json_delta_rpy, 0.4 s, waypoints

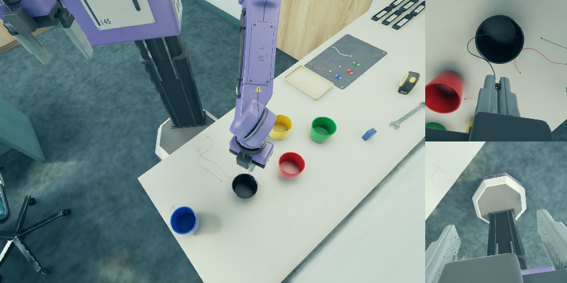R 411 -31 448, 0 0 -100, 0 -100 0, 94. L 580 365 154, -1 -1 -100, -54 -84 1, 5. Camera 837 333 735, -50 -11 -86, 1 99 -13

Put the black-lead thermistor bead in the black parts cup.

{"right": {"position": {"x": 0.1, "y": -1.2, "z": 0.1}}, "left": {"position": {"x": -6.3, "y": 62.7, "z": -71.1}, "rotation": {"roll": 0.7, "pitch": -0.4, "yaw": 38.4}, "grip": 0.00}}
